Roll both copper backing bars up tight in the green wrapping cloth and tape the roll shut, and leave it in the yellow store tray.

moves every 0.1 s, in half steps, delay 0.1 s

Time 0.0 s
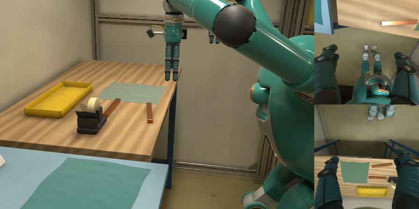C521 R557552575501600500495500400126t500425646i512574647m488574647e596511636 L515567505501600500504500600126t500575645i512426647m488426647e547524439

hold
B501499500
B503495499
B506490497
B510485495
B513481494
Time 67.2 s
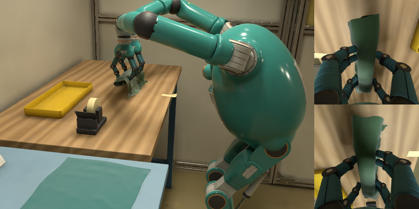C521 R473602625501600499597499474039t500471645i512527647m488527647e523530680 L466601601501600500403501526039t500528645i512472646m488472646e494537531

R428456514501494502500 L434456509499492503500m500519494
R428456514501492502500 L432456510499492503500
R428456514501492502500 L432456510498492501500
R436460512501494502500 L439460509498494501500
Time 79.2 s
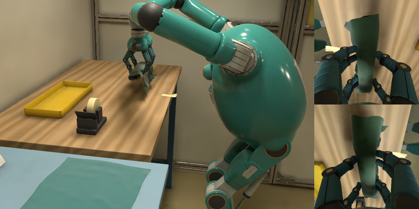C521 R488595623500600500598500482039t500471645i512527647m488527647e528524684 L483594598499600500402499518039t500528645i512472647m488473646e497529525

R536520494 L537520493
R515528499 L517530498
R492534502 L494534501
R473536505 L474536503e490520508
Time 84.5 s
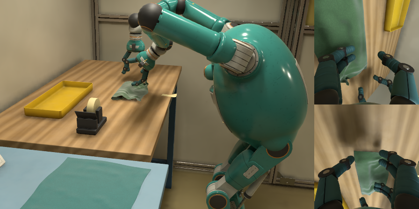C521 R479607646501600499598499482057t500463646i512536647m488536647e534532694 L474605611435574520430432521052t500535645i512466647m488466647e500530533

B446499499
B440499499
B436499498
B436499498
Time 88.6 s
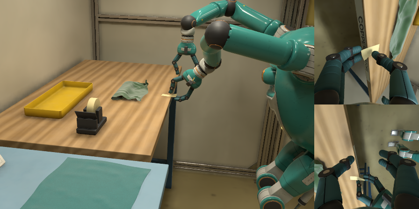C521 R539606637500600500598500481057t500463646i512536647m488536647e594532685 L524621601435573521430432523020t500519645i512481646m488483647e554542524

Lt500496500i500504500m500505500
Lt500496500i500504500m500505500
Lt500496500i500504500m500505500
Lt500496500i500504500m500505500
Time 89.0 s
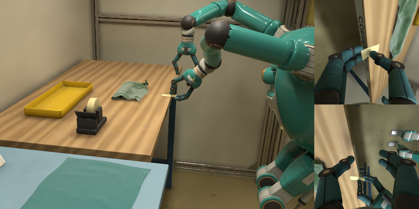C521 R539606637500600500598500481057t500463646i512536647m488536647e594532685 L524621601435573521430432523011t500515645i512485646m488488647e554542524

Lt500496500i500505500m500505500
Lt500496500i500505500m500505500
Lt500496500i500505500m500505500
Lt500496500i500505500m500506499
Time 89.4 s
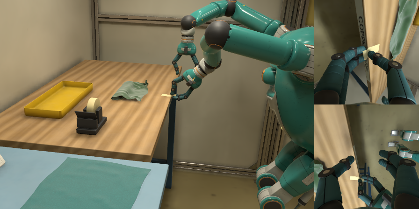C521 R539606637500600500598500481057t500463646i512536647m488536647e594532685 L524621601435573521430432523002t500510645i512490646m488493647e554542524

Lt500496500i500505500
Lt500496500i500505500m500504500
Lt500495500i500505500
Lt500494500i500505500
Lt500495498i500504498m500505497
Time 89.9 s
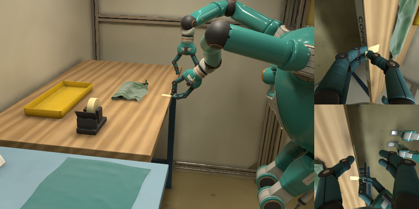C521 R539606637500600500598500481057t500463646i512536647m488536647e594532685 L524621601435573521430432523000t500507646i512495647m488496648e554542524

L502500499t500490495i500509496m500510495
L506496499t500485492i500513494m500514493
L510494497t500484492i500513494m500514494
L514494497
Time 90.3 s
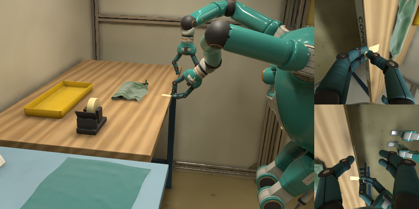C521 R539606637500600500598500481057t500463646i512536647m488536647e594532685 L524621601435573521430432523000t500507647i512497647m488497647e554542523

L518494495
L520494495
Le502492499
hold
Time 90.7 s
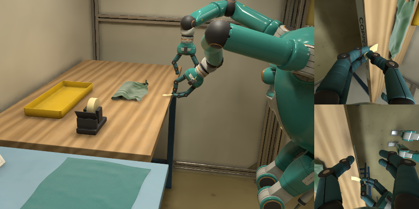C521 R538606637500600500598500481057t500463646i512536647m488536647e594532685 L526620600435573521431432523000t500507647i512499647m488499647e554541523

hold
hold
L506492499
L508486498
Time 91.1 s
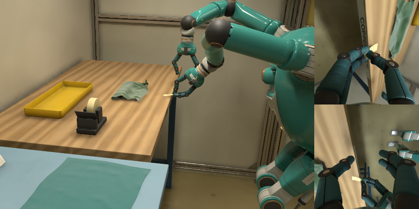C521 R539606637500600500598500481057t500463646i512536647m488536647e594532685 L526619600435573521431432523000t500507647i512499647m488499647e554540523

L511484499
L512484498
L514486497
L516486496e505484497
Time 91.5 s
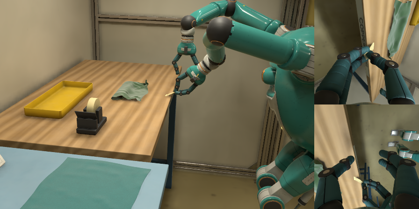C521 R539606637500600500598500481057t500463646i512536647m488536647e594532685 L528616599435573521430432523000t500507647i512499646m488499647e555539522

L516486496e504486495
L518488495e504486495
L515488494
L513490495500500500500
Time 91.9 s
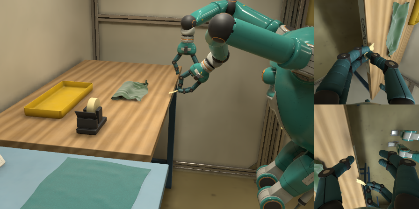C521 R539606637500600500598500481057t500463646i512536647m488536647e594531685 L531613598435573521430432523000t500507646i512499646m488499647e556536521

L508494498
hold
hold
hold
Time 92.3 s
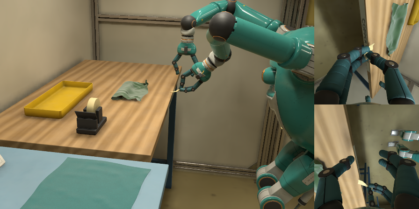C521 R539606637500600500598500481057t500463646i512536647m488536647e594532685 L533612598435573521431432523000t500506646i512499646m488499647e556535521

hold
hold
hold
R500498500t500492500i500508500m500508500 L513484507501492502500
R500494500t500483500i500517500m500517500 L525468511502484503500
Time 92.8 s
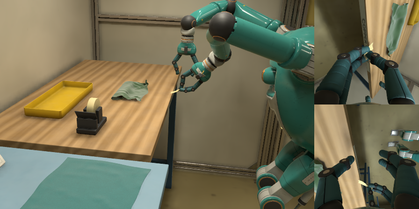C521 R539606637500600500598500481057t500463646i512536647m488536647e594531685 L533612598435573521430432522000t500506646i512499646m488499647e556535521

R500492500t500477500i500524500m500524500 L528462514500482504500
R500494500t500473500i500523500m500523500 L526466513500484504500
R500498500t500479500i500520500m500520500 L516478507499488503500e507480526
Rt500487500
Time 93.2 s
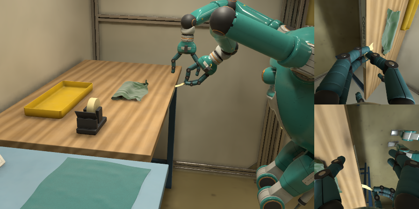C521 R539605637500600500598500481109t500436646i512561647m488561647e594531685 L539605600431571514430430514000t500506646i512499646m488499647e557531528

Ri500510499m500510499
Rt500495499
Rt500497500m500503500
Ri500501500
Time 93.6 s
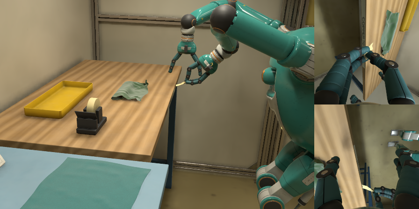C521 R539605637500600500598500481126t500426646i512574646m488574646e594531685 L539604600431571513430430513000t500506646i512499646m488499647e558530529

L499500503
Rt500501500
hold
hold
B504500500
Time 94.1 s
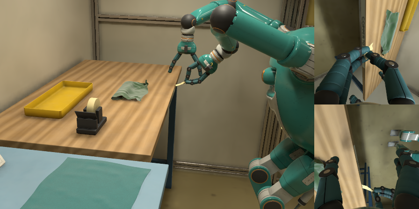C521 R539605637500600500598500481126t500425646i512574646m488574647e594531685 L539604601431571512430430513000t500506646i512499646m488499647e558530530

B515500500
B530500500
B545500501
B554501501
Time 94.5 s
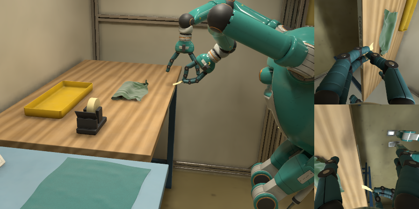C521 R531604639500600500598500481126t500425646i512574646m488574647e583531687 L531604602430571513430429513000t500506646i512499646m488499647e547530532

B558501501
B556501501
B549500501
B538500500
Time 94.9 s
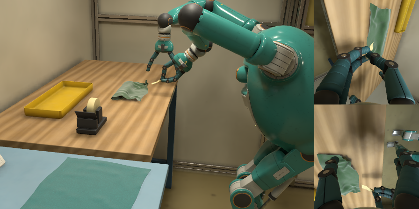C521 R509605642500600500598500481126t500425646i512574646m488574647e564531690 L509604605431571512430430513000t500506646i512499646m488499647e529530535

B524500500
hold
hold
hold
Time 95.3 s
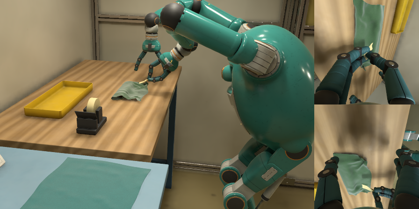C521 R497605644501600500598499481126t500425646i512574646m488574647e553531692 L497604607431571512430430513000t500506646i512499646m488499647e518530536

L500500500
hold
hold
hold
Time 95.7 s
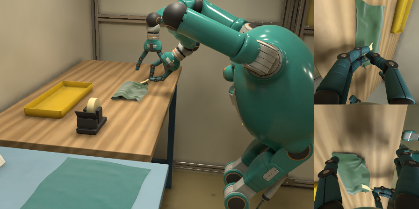C521 R498605644500600500598500481126t500425646i512574646m488574647e553531692 L498604607431571512430430513000t500506646i512499646m488499647e518530536

hold
hold
R466504496501500502500 L498514501
R433508491500500504500 L497528502
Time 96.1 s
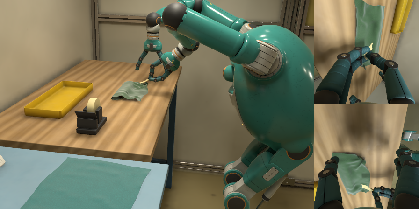C521 R498605644500600500598500481126t500425646i512574646m488574647e553531692 L498604607431571512430430513000t500506646i512499646m488499647e518530536

R420510487501498506500 L497534502
R421510485501498506500 L497532502
R429512475501500506500 L498532501
R439514465501500506500 L498532501500502500500
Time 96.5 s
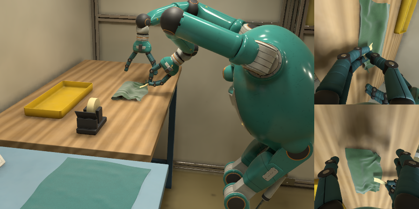C521 R481607641497600500598503482126t500425646i512574646m488574647e543537680 L497611608431571512430430512000t500506646i512499646m488499647e516536539

R457516455 L500526500e497510506
R474516448 L503518501
R485516444 L504512500
R489516442 L504512500
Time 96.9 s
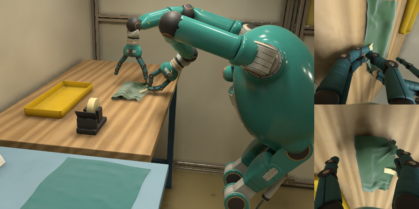C521 R473610633495600501598505482126t500425646i512574646m488574647e539541671 L497616608431571513430430513000t500506646i512499646m488499647e515537540

R490518441 L504514500
R490516446 L504512500
R495508466 L502508499
R498502488
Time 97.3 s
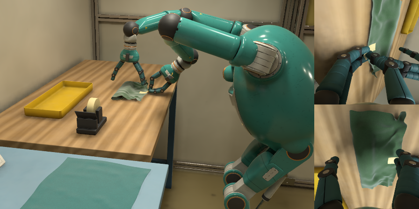C521 R470614620494600501598506482126t500425646i512574646m488574647e535545660 L498619608431571513430430513000t500506646i512499646m488499647e515540541

hold
hold
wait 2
L502500499
hold
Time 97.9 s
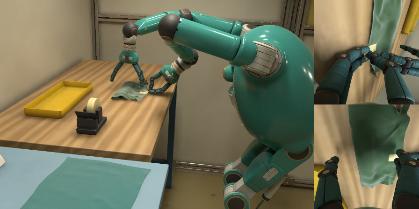C521 R470614619494600501598506482126t500425646i512574646m488574647e535545660 L498619608431571513430430513000t500506646i512499646m488499647e514540541

hold
hold
R498514492512500498500
R497524486523500496500
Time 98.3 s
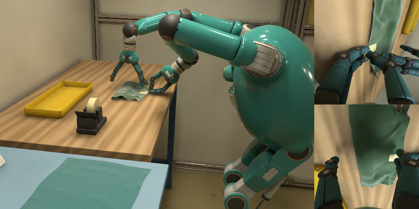C521 R470614619494600502598506482126t500425646i512574646m488574647e535545660 L499619608431571513430430513000t500506646i512499646m488499647e514540541

R500526484520500496500
R500520491512500498500
R499518498
R500514500
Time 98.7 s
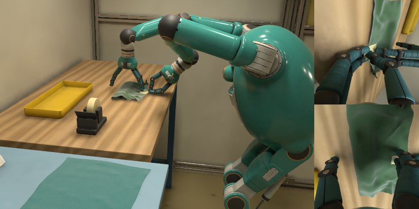C521 R469619617497599514598505483126t500425646i512574646m488574647e533548649 L499619608431571513430430513000t500506646i512499646m488499647e514540541

R500508500
R500504500
hold
L500500500
hold
R502496499
R503488498501500502500
